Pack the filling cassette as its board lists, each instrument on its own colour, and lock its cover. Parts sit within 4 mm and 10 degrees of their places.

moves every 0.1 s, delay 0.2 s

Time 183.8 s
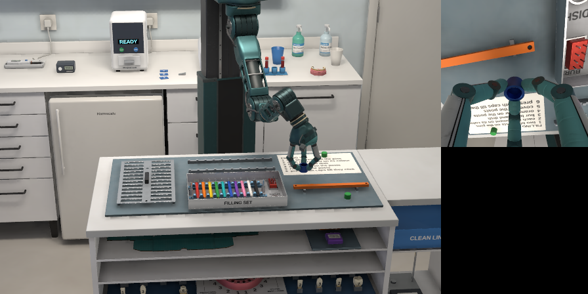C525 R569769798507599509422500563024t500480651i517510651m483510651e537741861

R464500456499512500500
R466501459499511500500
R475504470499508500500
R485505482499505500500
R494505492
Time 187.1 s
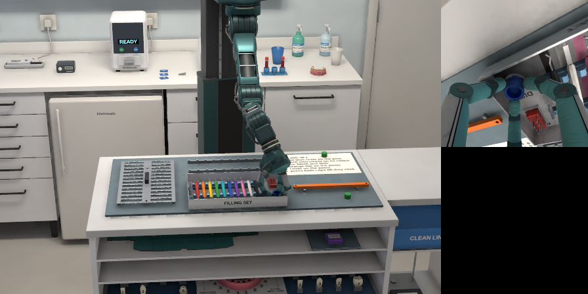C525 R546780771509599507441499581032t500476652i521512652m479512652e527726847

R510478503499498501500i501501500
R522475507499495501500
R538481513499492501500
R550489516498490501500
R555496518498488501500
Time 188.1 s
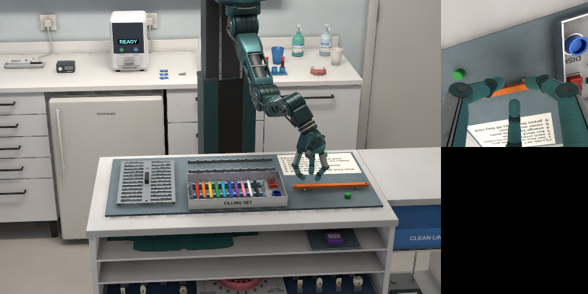C525 R578768780504600504424500566036t500474653i523513652m477513653e544727851

R554498518498489502500
R550498517498489502500
R539498512499492501500
R524499508499495500500
R511500503
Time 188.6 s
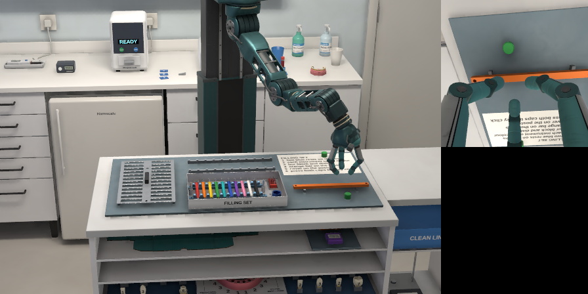C525 R606767789500600501413500548036t500474653i523513652m477513653e559722854

R503500501
hold
hold
R493503499t500497500i502501500m498501500
R485506499t500496500i503502500m497502500
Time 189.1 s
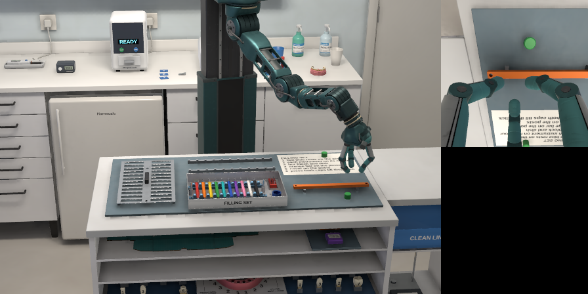C525 R612767791500600500410500544036t500474653i523513652m477513653e562720854

R476510498500499500500
R472512498
R469514498
R472516498501500500500
R479521498
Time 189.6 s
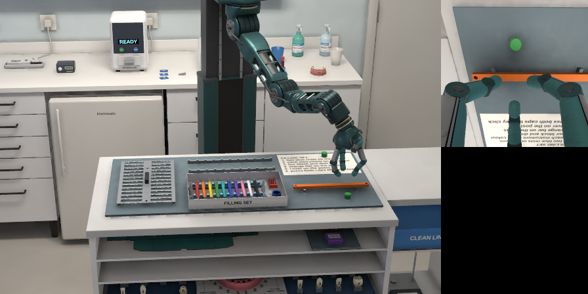C525 R604770790500600499410500544043t500470653i526515652m474515653e557725855

R487523499
R494520500
R498513500
R500506500
hold
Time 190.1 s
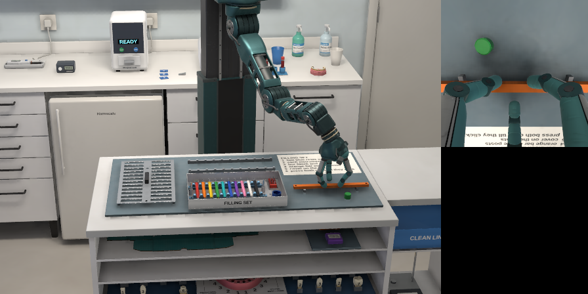C525 R594780790500600501410500544044t500470653i526515652m474515653e551731857

hold
hold
Rt500503500i498499501m509495502
hold
Ri498499500m510494500
Rm510494498
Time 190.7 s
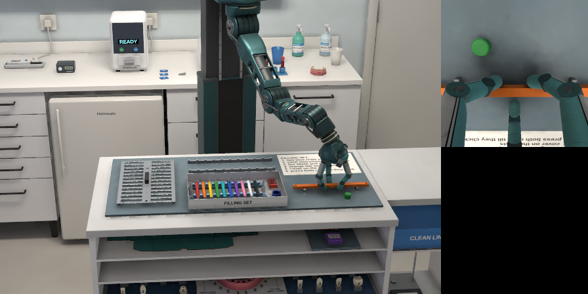C525 R594782790500600500410500544040t500471653i526515653m477513654e551732857

hold
Rm506497498
Ri499499500m508495497
Rm511494495
Rt500501499i498499500m513492494
Ri497498499m515491492
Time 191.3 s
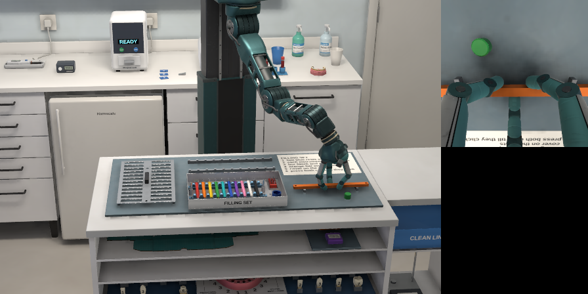C525 R594782790500600500410500544031t500472653i524514653m487508654e551732857

Rt500502498i496498498m516491491
Ri495497498m517490490
R500498500
R500492500
R500483500
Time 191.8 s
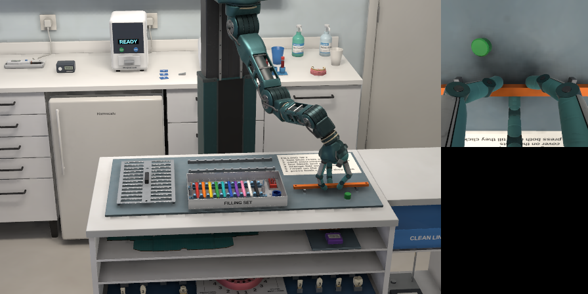C525 R594782790500600500410500544030t500472652i524514652m488507653e551732857

R496473499
R489468498
R472473496
R456483495
R445493494
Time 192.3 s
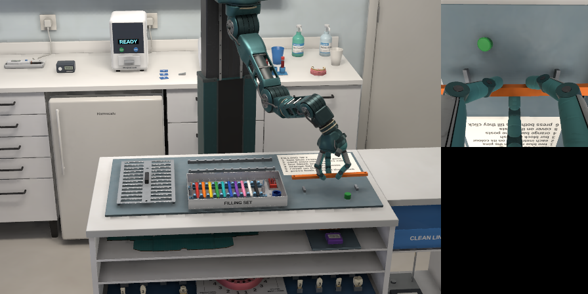C525 R591771789500600500410500544030t500472652i524514652m488507653e551730856

R442497493
R441500493
R442500493
R441501493
R441500493
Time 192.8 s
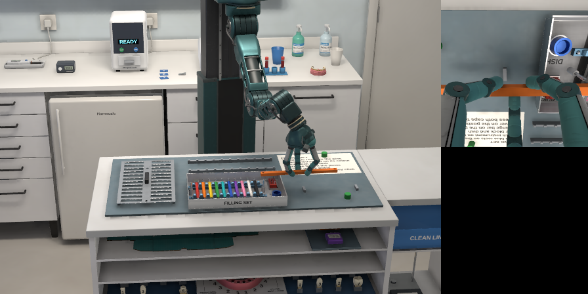C525 R563768786500600500410500544030t500472652i524514652m488507653e537734854

R442500493
R442500492
R442500493
R442499493
R443500493
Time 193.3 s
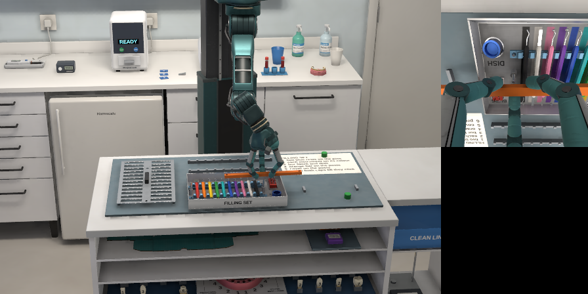C525 R533768783500600500410500544030t500472652i524514652m488507653e521734853

R448501493
R461503495
R476505497
R489504499499501501500
hold
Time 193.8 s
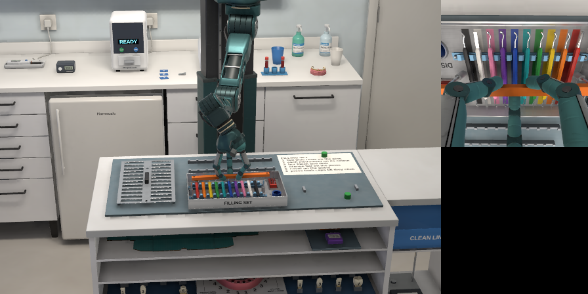C525 R508769781500600500410500544030t500472652i524514652m488507653e507728850

hold
hold
R501503500501499500500
R501506500503499500500
R501510500
